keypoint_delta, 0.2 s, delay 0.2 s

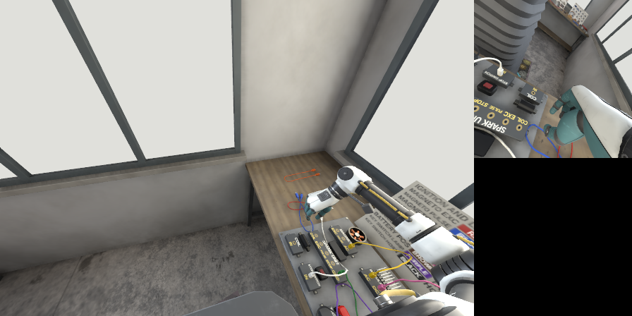R 312 612 352, 0 100 -3, -99 0 -12, 12, tips 15 28 124, 15 66 125, 6 43 74, -10 41 66, -22 39 60. Base. Camera 738, -1 63 77, 100 1 0

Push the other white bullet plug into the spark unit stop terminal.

R559510531485492570494492570t500500500i499500499m500500500r500500500l501500500 B500500500
